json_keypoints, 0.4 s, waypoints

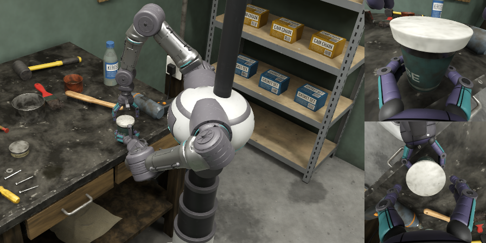R 261 -258 105, 0 0 -100, 97 23 0, 73, tips 0 -43 96, 8 42 96, -8 42 96. L 263 -256 35, 32 -92 -21, -95 -33 0, 50, tips 0 31 95, 8 -30 97, -8 -30 97. Camera 210 1005 990, -10 -81 -58, -99 6 8
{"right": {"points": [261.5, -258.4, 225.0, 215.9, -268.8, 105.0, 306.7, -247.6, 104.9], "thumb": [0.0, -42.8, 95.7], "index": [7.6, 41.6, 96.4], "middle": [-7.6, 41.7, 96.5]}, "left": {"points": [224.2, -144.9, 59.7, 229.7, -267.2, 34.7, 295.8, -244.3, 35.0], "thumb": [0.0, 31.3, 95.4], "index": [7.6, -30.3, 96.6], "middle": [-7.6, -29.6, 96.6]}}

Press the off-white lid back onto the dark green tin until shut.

{"right": {"points": [261.8, -258.2, 224.5, 229.4, -265.6, 104.5, 293.9, -250.5, 104.4], "thumb": [0.0, -29.3, 95.7], "index": [7.6, 28.6, 96.4], "middle": [-7.6, 28.8, 96.5]}, "left": {"points": [225.0, -144.5, 59.5, 236.7, -264.6, 34.8, 289.2, -246.7, 34.8], "thumb": [0.0, -6.6, 80.7], "index": [7.6, 2.6, 85.7], "middle": [-7.6, 3.3, 84.7]}}
